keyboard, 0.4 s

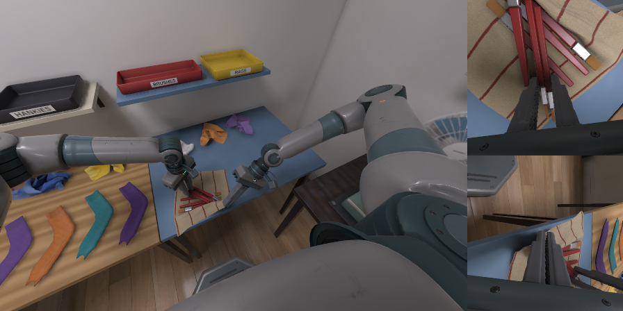R -26 592 261, -62 69 -37, -71 -69 -10, 2. L -197 615 328, 0 100 0, -43 0 -90, 19. Base. Head -23 49. Camera 649, 0 76 65, 100 0 0

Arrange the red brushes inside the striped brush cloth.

R> x2 L> a16 r4 w8 x7
